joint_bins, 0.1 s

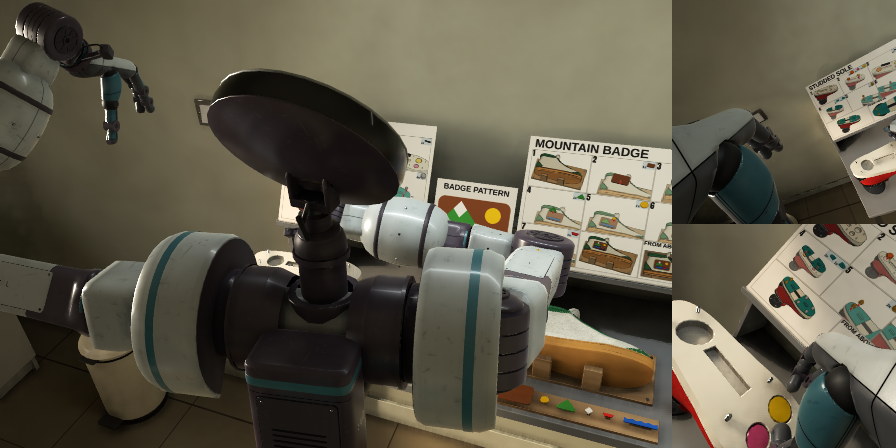R joints 74 15 -82 103 30 -86 74, 625 179 207, 1 0 -100, 98 17 1, 26, tips 24 25 134, 25 90 135, 9 54 84. L joints -3 90 57 114 93 -97 24, 454 521 681, 0 0 -100, -100 0 0, 119, tips 21 14 152, 30 -130 154, 6 -130 154. Torso joints 558. Base. Camera -634 -244 1216, 79 26 -56, 24 -96 -10

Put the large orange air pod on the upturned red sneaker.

131 136 129 136 133 132 121 65 128 128 128 128 128 128 128 129 130 128 128 128 128 128 128 128 255 128 128 128 128 128 128 128 128 128 128 128 128 128
